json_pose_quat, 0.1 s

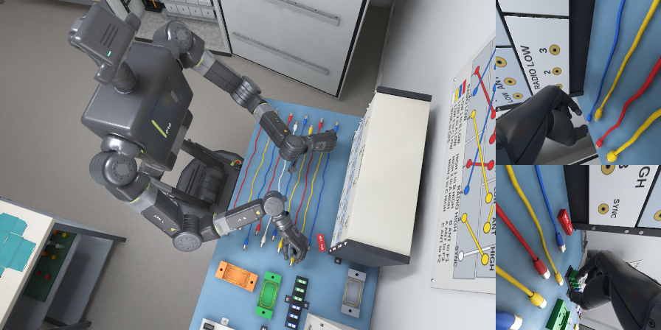R 538 -295 51, -2 -77 -64, 100 -3 0, 10, tips 15 29 125, 15 64 126, 6 43 74, -10 40 66, -22 39 59. L 553 185 52, 2 77 -64, -100 3 0, 10, tips 15 -29 124, 15 -64 125, 6 -44 74, -10 -40 66, -21 -39 59. Base. Camera 529 -346 1150, -21 29 -93, 95 29 -12
{"right": {"position": [0.538, -0.295, 0.051], "rotation": [0.295, 0.649, 0.632, -0.305], "gripper": 0.010, "thumb": [0.015, 0.029, 0.125], "index": [0.015, 0.064, 0.126], "middle": [0.006, 0.043, 0.074], "ring": [-0.010, 0.040, 0.066], "little": [-0.022, 0.039, 0.059]}, "left": {"position": [0.553, 0.185, 0.052], "rotation": [0.303, -0.631, 0.651, 0.294], "gripper": 0.010, "thumb": [0.015, -0.029, 0.124], "index": [0.015, -0.064, 0.125], "middle": [0.006, -0.044, 0.074], "ring": [-0.010, -0.040, 0.066], "little": [-0.021, -0.039, 0.059]}, "base": [0.000, 0.000, 0.000]}

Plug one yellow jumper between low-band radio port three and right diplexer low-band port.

{"right": {"position": [0.538, -0.293, 0.032], "index": [0.015, 0.065, 0.126], "ring": [-0.010, 0.041, 0.066], "little": [-0.021, 0.039, 0.059]}, "left": {"position": [0.552, 0.186, 0.032], "index": [0.015, -0.065, 0.125], "middle": [0.006, -0.043, 0.074]}}
